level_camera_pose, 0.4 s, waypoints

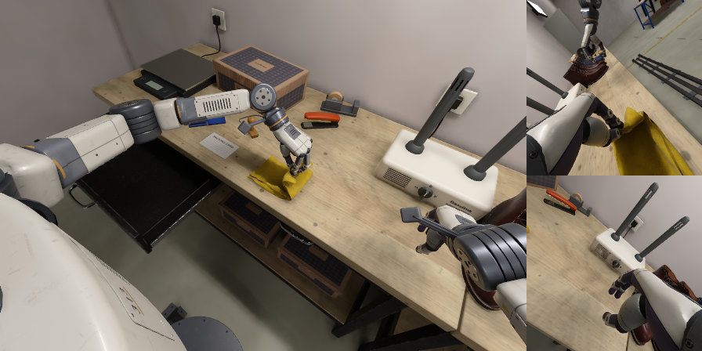R 361 478 228, 4 100 8, 55 -9 83, 34, tips 15 22 125, 24 71 125, 6 71 125, -10 40 66, -21 39 60. L 111 532 464, 16 98 -11, -77 19 61, 0, tips 13 -38 125, 24 -49 125, 7 -52 125, -10 -43 56, -22 -42 51. Base. Camera 1510, 2 77 64, 100 -3 0
R590619307504600508555491583034t500500500i500500500m500500500r500500500l500500500 L528633366516598489423519561000t500500500i500500500m500500500r500500500l500500500 B500500500

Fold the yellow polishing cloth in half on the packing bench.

R590619307504600508555491583033t501500500r500500499 L524633369519597485424524561000t503484495i498505498m499506497l501501501
